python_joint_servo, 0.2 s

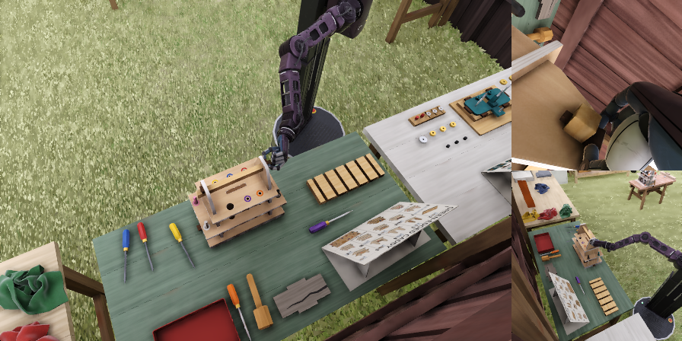R joints 60 104 -99 63 -9 -37 48, 176 -861 322, -43 -90 -11, 90 -43 0, 11, tips 13 22 91, 14 54 93, 5 37 53, -9 36 47, -18 35 43. Torso joints 766. Base. Camera 482 -1364 1300, -28 41 -87, 81 58 1
arm.servo_j([1.056, 1.812, -1.733, 1.099, -0.158, -0.648, 0.844])
arm.gripper.move(0.011)
arm.move_thumb(0.013, 0.022, 0.091)
arm.move_index(0.014, 0.054, 0.093)
arm.move_middle(0.005, 0.037, 0.053)
arm.move_ring(-0.009, 0.036, 0.047)
arm.move_little(-0.018, 0.035, 0.043)
torso.move(0.766)
base.move(0.000, 0.000, 0.000)

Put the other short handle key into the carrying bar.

arm.servo_j([1.056, 1.810, -1.737, 1.096, -0.161, -0.648, 0.849])
arm.gripper.move(0.015)
arm.move_thumb(0.013, 0.019, 0.091)
arm.move_index(0.014, 0.057, 0.093)
arm.move_middle(0.005, 0.037, 0.054)
